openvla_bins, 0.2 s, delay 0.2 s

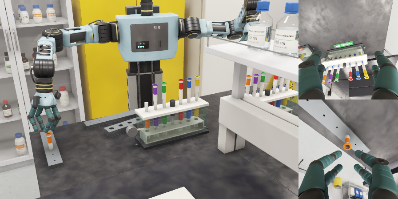R -391 104 1092, -4 99 13, 94 8 -33, 27, tips 18 -21 131, 19 22 131, -19 21 131, -19 -22 131. L 498 -232 1396, 7 99 13, 98 -9 16, 112, tips 19 66 131, 19 -66 131, -19 -66 131, -19 66 131. Base. Camera 615, -3 -93 -38

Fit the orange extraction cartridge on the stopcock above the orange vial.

128 137 133 128 130 129 63 128 128 128 128 128 128 128 128 128 128 128 128 128 128 128 128 128 128 255 128 128 128 128 128 128 128 128 128 128 128 128 128 128 128
